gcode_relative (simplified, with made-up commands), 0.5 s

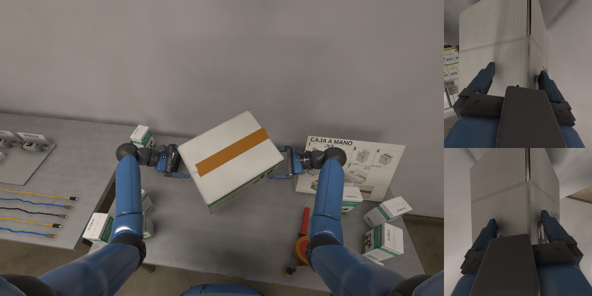R 570 -194 290, 24 83 -51, -92 3 -39, 94. L 574 139 287, 18 -83 -52, 92 -4 39, 94. Base. Head 0 52. Camera 106 1 975, 62 0 -78, 0 -100 0

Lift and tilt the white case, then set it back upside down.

T1 G91 G1 X-39.5 Y-81.7 Z-66.2 A-9.5 B20.3 C-6.9 S94.0
T2 G91 G1 X-22.2 Y-81.0 Z-66.5 A10.4 B19.8 C0.6 S93.9
